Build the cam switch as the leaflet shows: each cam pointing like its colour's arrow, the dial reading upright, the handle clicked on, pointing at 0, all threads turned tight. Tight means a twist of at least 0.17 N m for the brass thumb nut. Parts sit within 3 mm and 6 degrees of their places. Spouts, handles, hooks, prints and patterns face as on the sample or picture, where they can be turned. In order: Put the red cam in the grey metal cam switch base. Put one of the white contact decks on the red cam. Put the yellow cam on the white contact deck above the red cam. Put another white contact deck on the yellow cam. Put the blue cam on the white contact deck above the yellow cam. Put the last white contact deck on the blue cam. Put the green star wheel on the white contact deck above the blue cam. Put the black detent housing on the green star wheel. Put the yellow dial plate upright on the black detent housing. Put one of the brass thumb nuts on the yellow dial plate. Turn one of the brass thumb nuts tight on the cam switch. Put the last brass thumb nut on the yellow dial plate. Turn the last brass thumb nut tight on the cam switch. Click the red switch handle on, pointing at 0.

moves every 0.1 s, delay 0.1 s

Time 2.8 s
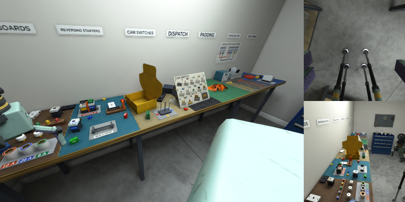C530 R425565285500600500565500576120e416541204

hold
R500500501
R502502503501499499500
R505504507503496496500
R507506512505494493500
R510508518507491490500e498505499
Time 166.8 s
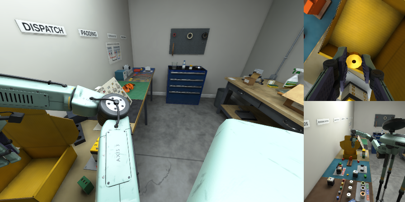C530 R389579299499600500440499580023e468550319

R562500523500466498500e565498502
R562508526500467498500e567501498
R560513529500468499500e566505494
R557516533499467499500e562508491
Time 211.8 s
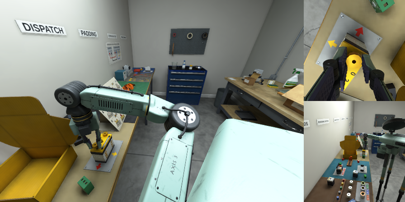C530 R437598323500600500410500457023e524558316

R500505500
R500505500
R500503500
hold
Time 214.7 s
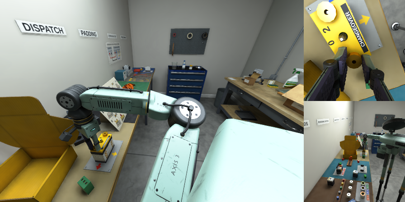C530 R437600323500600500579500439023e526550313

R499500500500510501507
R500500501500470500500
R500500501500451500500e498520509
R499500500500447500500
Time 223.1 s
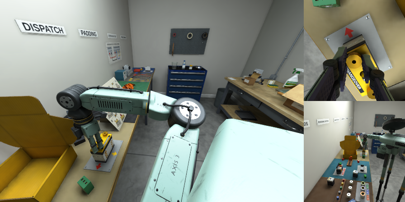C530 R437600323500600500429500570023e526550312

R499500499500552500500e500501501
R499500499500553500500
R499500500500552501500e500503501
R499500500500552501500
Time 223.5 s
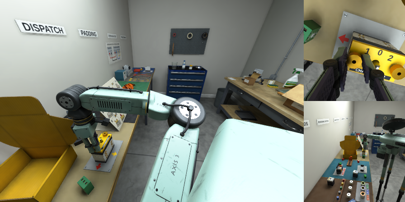C530 R437600323501600500489500599023e525549312

R499500500500552501500e500503501
R499500499500552500500
R499499500500553500500e498502502
R499499500500553501500e500503502
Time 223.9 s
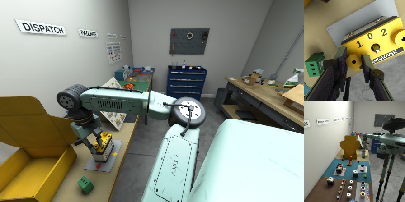C530 R437600323500600500562500579023e526549312

R499499500500552501500e500504502
R499499500500553501500e500499500
R499499500500551500500e500501500
R499499500501552500500e500498499
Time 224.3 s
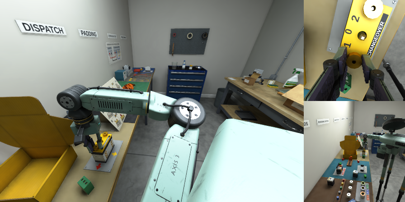C530 R437601323500600500599500512023e526550312

R499499500501553500500e500500500
R499499500500553500500e500497499
R499499500500552501500e500500500
R499499500501548501500
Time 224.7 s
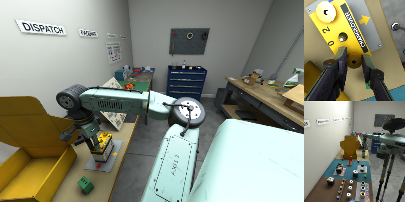C530 R437600323500600500579499438023e526549312

R499499500501530500500
R499499500500511500500
hold
hold
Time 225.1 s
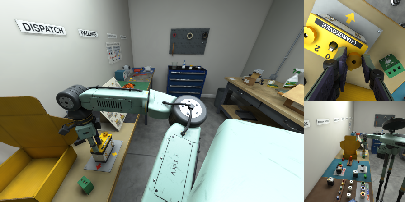C530 R437601323500600500543500410023e526548311

R499499500500478500510
R499499500500457500507
R500500501500449500500
R500500500500447500500e498521509
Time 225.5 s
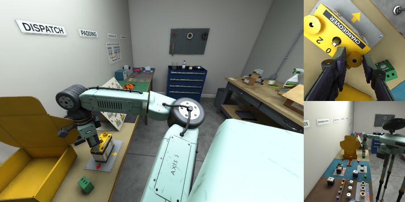C530 R437600323500600500568500426030e525552314

R500500500500448500500e498514506
R500500500500448500500e500503501
R500501500500447500500e499504502
R500500500500449500500e500499500
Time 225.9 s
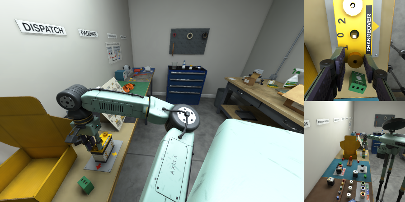C530 R436600323500600500600500496030e525558316

R500500500500448499500e499501501
R501500500500449499500e500496499
R500500500500448500500e500501500
R500500500500449500500e500500500
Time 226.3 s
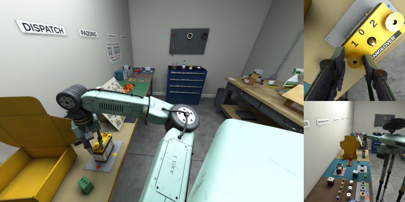C530 R437600323500600500574500567030e525558316

R500500500500448500500e500501500
R500500500500447500500e500497499
R500500500500448500500e500499500
R500500500500449500500e499503502
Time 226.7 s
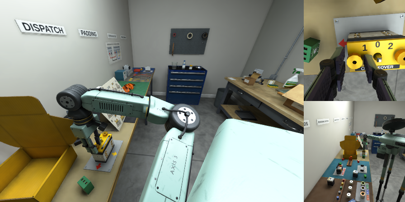C530 R437600323500600500507500600030e525558316

R500500500500447500500e500501500
R500500500500449500500e500500500
R500500500500448500500e500497499
R500500500500447500500e499502501
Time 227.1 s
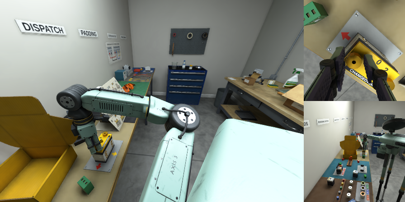C530 R437600323500600500436500577030e525558316

R500500500500448500500e500498499
R500500500500447500500e500502501
R500500500501448500500e501497499
R500500500500455500489e501498499
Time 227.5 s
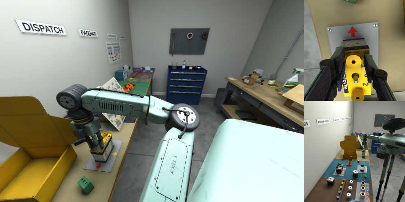C530 R437600323500600500400500510031e525558316

R501500500500491500500
R500500500500530500500e502486494
R500500500500549500500
R499500500500553500500e502478490
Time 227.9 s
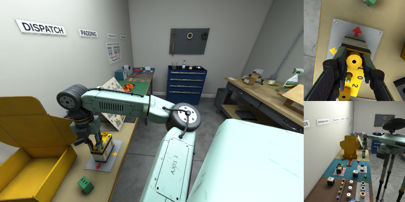C530 R437600323500600500400500493024e525555315

R499500500500552500500e501489495
R499500500500552500500
R499500500500552500500e500502501
R499500499500552500500
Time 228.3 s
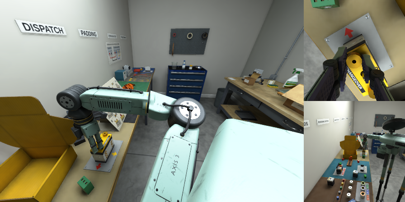C530 R437600323500600500431500572023e526550312

R499500499500552500500e500502501
R499499499500552500500
R499499500500552501500e500503502
R499499500500552501500
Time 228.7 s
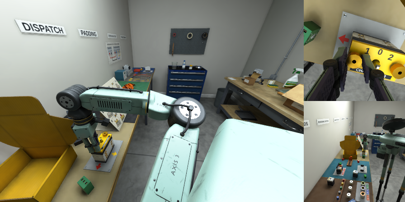C530 R437600323500600500491500600023e526549312

R499499500500551500500e500502501
R499499500500552500500
R499499500501552500500e500502501
R499499500501552501500
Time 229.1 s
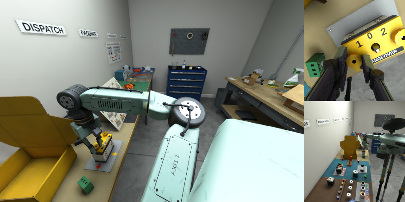C530 R437600323500600500563500577023e526549312

R499499500500551501500e500503501
R499499500500552500500e499503502
R499499500500553500500e499504503
R499499500500552501500e500499500
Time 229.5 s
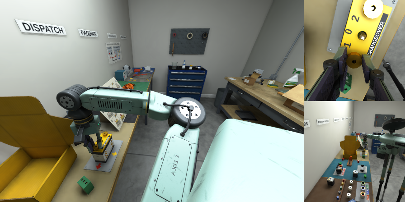C530 R437600323500600500599500511023e526550312

R499499500501551501500e500501500
R499499500501552500500
R499499500500552501500e500498499
R499499500500549501500
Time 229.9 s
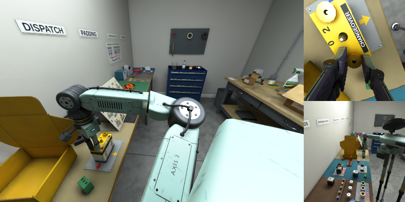C530 R437600323500600500579500439023e526549312

R499499500500530500500
R499499500500511500500
hold
hold
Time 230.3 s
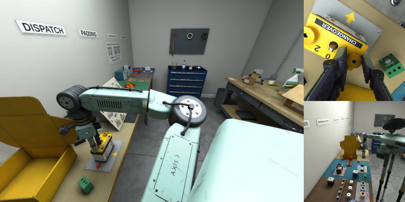C530 R437601323500600500543500410023e526548312

R499499500500477500510
R499499500500454500507
R500500500500445500500
R500500500500443500500e498524510
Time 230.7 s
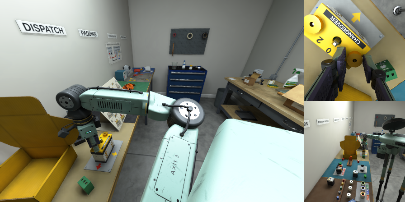C530 R436600323500600500576500435030e525555315

R500500500500443500500e499511504
R500500500500444500500e500503501
R501500500500444500500e500499500
R500500500500444500500e500500500
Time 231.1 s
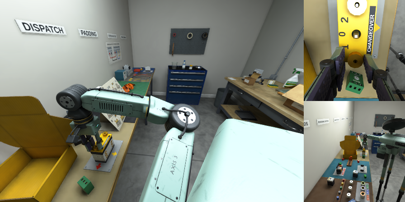C530 R437600323500600500600500503030e525558316

R500500500500444499500e500499500
R500500500500444499500e499501501
R500500500500444500500e500500500
R500500500500444500500e501500500
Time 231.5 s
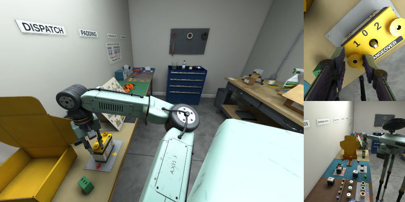C530 R437600323500600500565500576030e524558316

R500500500500444500500e501498499
R500500500500445500500e500500500
R500500500500445500500e500498499
R500500500500443500500e500500500
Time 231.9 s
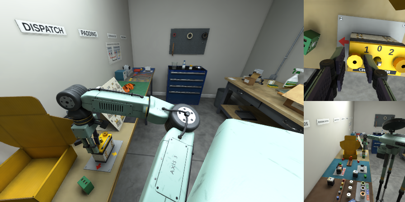C530 R437600323500600500489500599030e525558316

R500500500500445500500e500499500
R500500500500445500500e500500500
R500500500500445500500e500498499
R500500500500444500500e500501500
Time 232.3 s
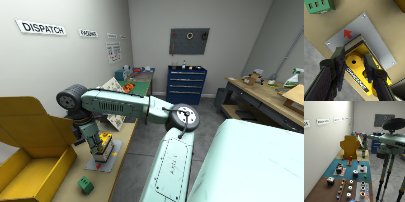C530 R437600323500600500413500549030e525558316

R500500501500445500500e500500500
R500500500500452500488e501498499
R500500500500490500500
R500500500500532500500e503483493
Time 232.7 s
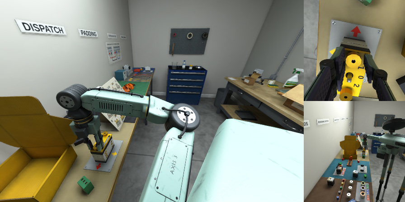C530 R437600323500600500402500482029e525557316

R500500500500552500500
R499500500501557500500
R499500500500555500500e501490495
R500500500500555500494e501499499
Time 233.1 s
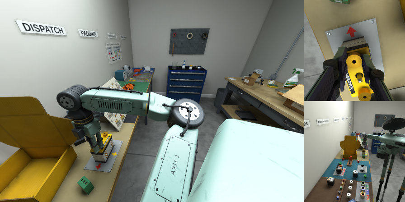C530 R437601323500600500416500554023e526550312

R500500500500555500500e500500500
R499499500500556500500e500500500
R499499500500555500500e500498499
R499499500500555500500e499503502
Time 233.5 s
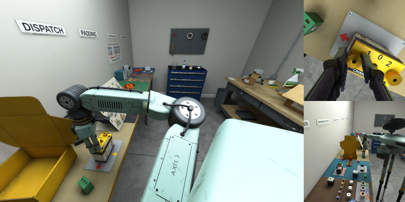C530 R437600323500600500472500596023e526550312

R499499500500555500500
R499499500501555501500e501500500
R499499500501556501500e501501500
R499499500500555500500e500502501
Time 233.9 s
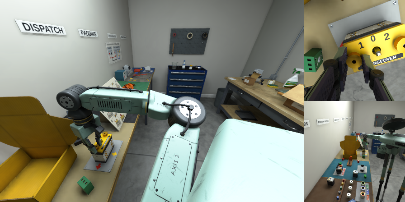C530 R437601324500600500552500585023e526550312

R499499500500556500500e500497499
R499499500500556501500e500499499
R499499500500555501500e500502501
R499499500500556500500e500500500
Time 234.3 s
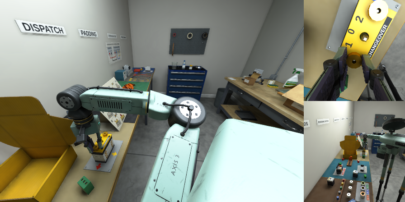C530 R437601323500600500598500520023e526549312

R499499500500556500500e500500500
R499499500501556501500e500498499
R499499500501556500500e500501501
R499499500500552500500
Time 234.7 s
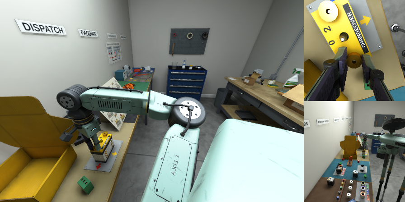C530 R437600323500600500581500441023e526549312

R499499500500532501500
hold
hold
hold
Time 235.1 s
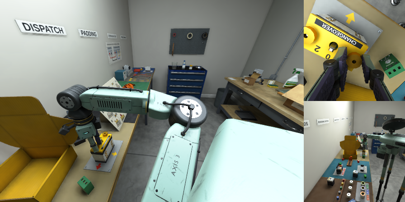C530 R437601323500600500543500410023e526548312

R499499500500478500510
R499499500500457500508
R499500500500448500500
R500500500500447500500
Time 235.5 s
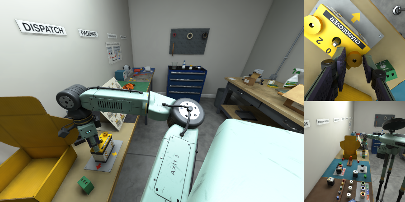C530 R437600323500600500568500426031e525552314

R500500500500448500500e499509504
R500500500500448500500e501500500
R501500500500448500500e500502501
R500501500500448500500e500501500
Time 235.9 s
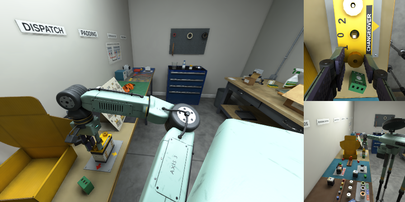C530 R436600323500600500600500496031e525558316

R500501500500448500500e500500500
R500500500500448500500e500497499
R500499500500447500500e499502501
R500500500500448500500e500499500
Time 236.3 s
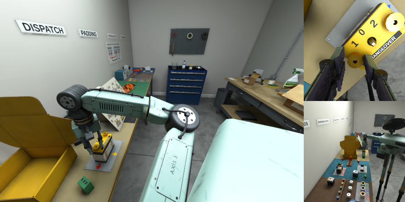C530 R436601323500600500574500567031e525558316

R500500500500449500500e500501501
R500500500501448500500e500496499
R500500500500449500500e500501500
R501500500500448500500e500500500
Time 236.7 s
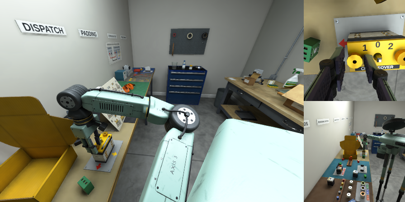C530 R436600323500600500506500600031e525558316

R500500500500448500500e500501501
R500500500500448500500e500497499
R500500500500449500500e500499500
R500500500501448500500e499503501
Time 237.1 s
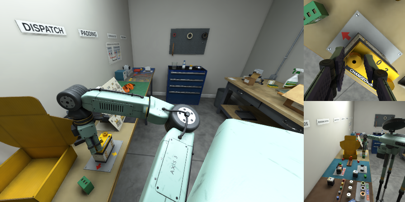C530 R437600323500600500428500569031e525558316

R500500500501447500500e500500500
R500500500500455500482e499502501
R500500500500491500500
R500500500500531500500e502486494
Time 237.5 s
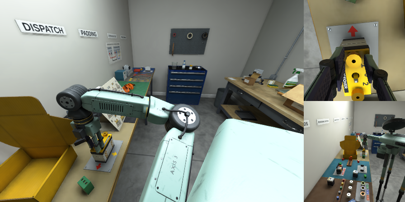C530 R437600323500600500401500512031e525559316

R500500500500551500500
R499500500500555500500e502475489
R499500500500555500500e501484493
R499499500500554500500e500493497
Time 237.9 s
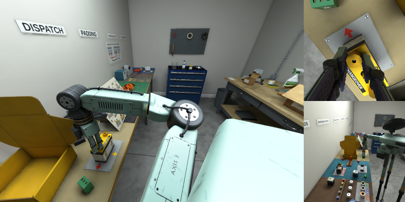C530 R437600324500600500425500567023e526551313

R499499500500553500500e500500500
R499499499500554501500e500498499
R499499499500553501500e501500500
R499499500500554501500e500499500
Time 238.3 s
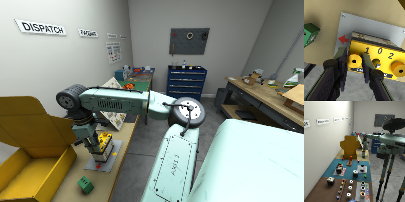C530 R437600323500600500496500600023e526549312

R499499500500554501500e500504502
R499499500500554501500
R499499500500554500500e500501501
R499499500500553500500
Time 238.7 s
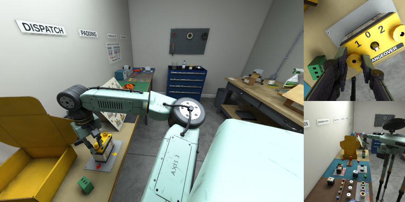C530 R437601323500600500576500565023e526550312

R499499500501554500500e500502501
R499499500501553500500
R499499500500543500500e499504502
R499499500500533500500e499505503
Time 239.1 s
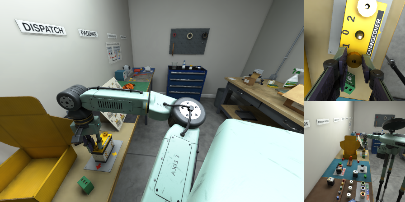C530 R437601323500600500600500493023e526550312

R499499500500522500500
R500500500500498500500e500500500
hold
hold
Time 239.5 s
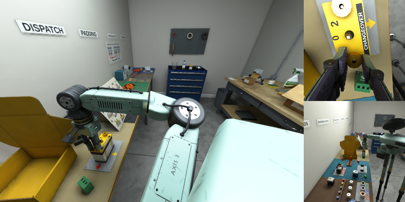C530 R437601323501600500597499475023e526550313

hold
hold
R500499500500505500500
R500498500500510500500
R500498500500509500500
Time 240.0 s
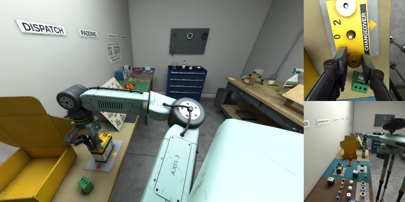C530 R437601323500600500597499474023e526550312

hold
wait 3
R500497500
hold
R500496500
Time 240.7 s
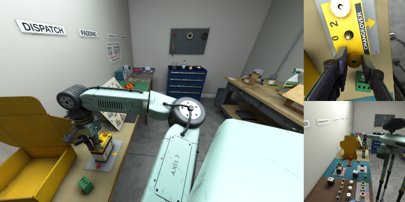C530 R437600323500600500595499469023e526550312

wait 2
R500496500500505500500
R500496500500508500500
R500496500500506500500
hold
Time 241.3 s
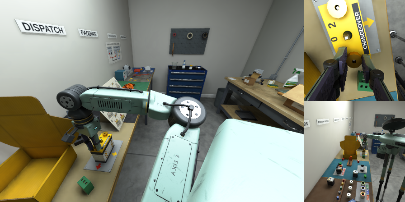C530 R437600323501600499593499463023e526549312

hold
R500500500500500500500
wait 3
R500500500500500500510
R500500500500500500509
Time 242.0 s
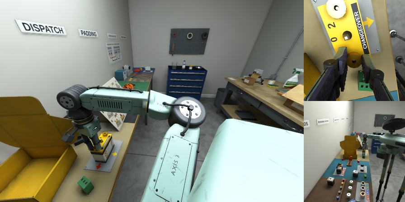C530 R437601323500600499593499463023e526549312

hold
hold
hold
hold
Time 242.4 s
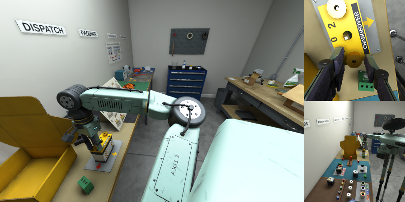C530 R437600323500600499593499463033e526549312

hold
hold
hold
R500488500500501500500
R500477498500499500500
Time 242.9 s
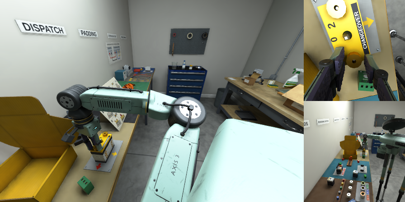C530 R437600323501600499593499463032e526548312

R497475492500488500500
R494479487500475500500
R493488483500466500500e492505506
R492497480500462500500e491509508
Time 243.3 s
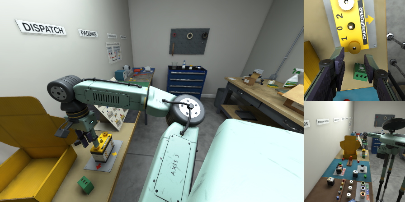C530 R435590320500600500599500486032e523548313

R492502479500461500500e490514511
R492503479500460500500e488516512
R492504479499460500500e487514511
R491504479499460500500e490501505
